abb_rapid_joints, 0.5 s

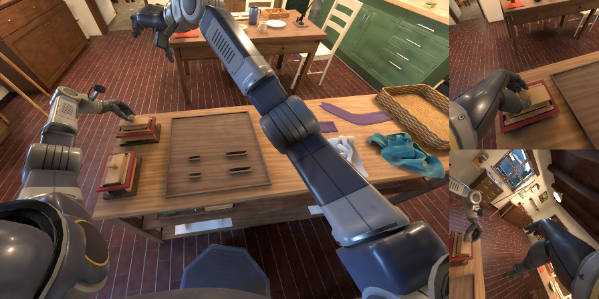R joints -25 91 -36 32 60 -51 -34, 634 281 453, 40 38 -84, 23 84 49, 96, tips 15 -12 123, 21 106 124, 4 106 125, -13 107 122, -28 104 102. L joints 46 73 -45 15 81 -64 -20, 642 508 134, 5 -50 -87, -96 -27 10, 20, tips 15 -35 125, 23 -70 125, 3 -70 124, -12 -83 122, -27 -84 109. Torso joints 579. Base. Camera 109 11 672, 59 6 -80, 11 -99 0
T_ROB_R: MoveAbsJ [-24.8,91.3,-35.7,31.7,59.7,-50.6,-34.3], vmax, fine, tool0;
T_ROB_R: g_MoveTo 96.0;
T_ROB_R: Set_thumb [15.0,-12.1,123.1];
T_ROB_R: Set_index [21.1,105.7,124.2];
T_ROB_R: Set_middle [3.9,106.3,125.3];
T_ROB_R: Set_ring [-12.5,106.7,121.6];
T_ROB_R: Set_little [-28.1,104.4,102.2];
T_ROB_L: MoveAbsJ [46.4,73.1,-44.9,14.7,80.9,-63.7,-20.4], vmax, fine, tool0;
T_ROB_L: g_MoveTo 20.1;
T_ROB_L: Set_thumb [15.1,-34.8,124.9];
T_ROB_L: Set_index [22.9,-70.0,124.8];
T_ROB_L: Set_middle [3.0,-69.9,124.2];
T_ROB_L: Set_ring [-12.1,-82.8,121.6];
T_ROB_L: Set_little [-27.5,-84.2,109.4];
Set_torso [579.5];
Set_base [0.0,0.0,0.0];

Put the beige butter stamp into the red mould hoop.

T_ROB_R: MoveAbsJ [-24.8,91.2,-35.7,31.7,59.7,-50.6,-34.2], vmax, fine, tool0;
T_ROB_R: Set_thumb [14.9,-12.0,123.1];
T_ROB_R: Set_ring [-12.6,106.7,121.6];
T_ROB_L: MoveAbsJ [45.9,72.7,-44.4,13.3,81.1,-63.0,-21.9], vmax, fine, tool0;
T_ROB_L: g_MoveTo 5.3;
T_ROB_L: Set_thumb [16.3,-50.9,119.8];
T_ROB_L: Set_index [21.9,-62.1,122.9];
T_ROB_L: Set_middle [3.4,-62.7,121.1];
T_ROB_L: Set_ring [-12.1,-82.7,121.6];
T_ROB_L: Set_little [-27.2,-84.9,109.1];
Set_base [0.2,0.2,0.0];
